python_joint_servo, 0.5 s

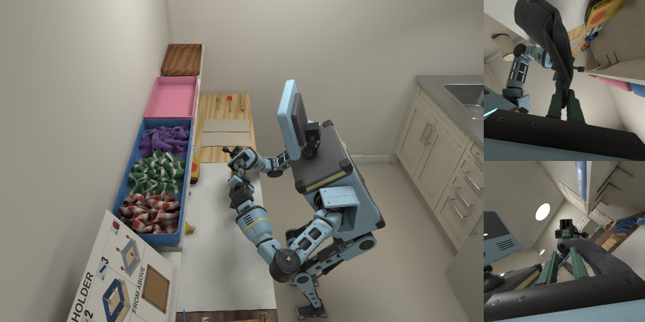R joints 56 22 -13 119 120 -55 -11, 450 -70 271, 1 94 33, 76 21 -62, 24. L joints 117 51 -71 119 131 -37 103, 451 26 298, 0 -96 -26, 77 -17 61, 10. Torso joints 315. Base. Camera 518 1239 1348, -5 -78 -62, -100 5 2
right.servo_j([0.977, 0.387, -0.228, 2.069, 2.095, -0.959, -0.185])
right.gripper.move(0.024)
left.servo_j([2.046, 0.882, -1.242, 2.073, 2.285, -0.640, 1.803])
left.gripper.move(0.010)
torso.move(0.315)
base.move(0.000, 0.000, 0.000)

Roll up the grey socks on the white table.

right.servo_j([1.007, 0.467, -0.273, 2.068, 2.159, -0.910, 0.158])
right.gripper.move(0.034)
left.servo_j([1.955, 0.870, -1.157, 2.078, 2.239, -0.658, 1.436])
left.gripper.move(0.008)
torso.move(0.314)
